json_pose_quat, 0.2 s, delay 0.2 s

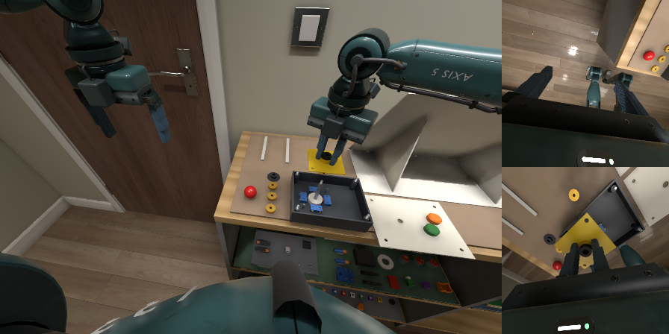R 471 -104 145, 0 0 -100, -50 -87 0, 22. L 394 288 217, 0 0 -100, 0 -100 0, 110. Base. Camera 110 13 436, 71 12 -69, 16 -99 0
{"right": {"position": [0.471, -0.104, 0.145], "rotation": [0.000, 0.966, -0.258, 0.002], "gripper": 0.022}, "left": {"position": [0.394, 0.288, 0.217], "rotation": [0.000, 1.000, 0.000, 0.000], "gripper": 0.110}, "base": [0.000, 0.000, 0.000]}

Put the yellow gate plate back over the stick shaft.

{"right": {"position": [0.440, -0.103, 0.123], "rotation": [0.001, 0.966, -0.258, -0.003], "gripper": 0.019}}
